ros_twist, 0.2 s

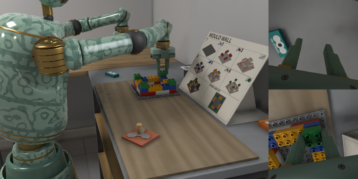R 639 17 77, 0 0 -100, 99 -14 0, 30. L 561 366 115, 0 -1 -100, 99 -14 1, 41. Base. Camera 64 -1149 459, 32 88 -34, 93 -35 -3

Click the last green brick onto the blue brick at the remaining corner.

right_twist: {linear: {x: -0.003, y: 0.004, z: -0.015}, angular: {x: -0.02, y: -0.02, z: 0.00}}
right_gripper: {position: 0.001}
left_twist: {linear: {x: 0.000, y: 0.000, z: 0.000}, angular: {x: 0.00, y: 0.00, z: 0.00}}
left_gripper: {position: 0.041}
cmd_vel: {linear: {x: 0.000, y: 0.000}, angular: {z: 0.00}}
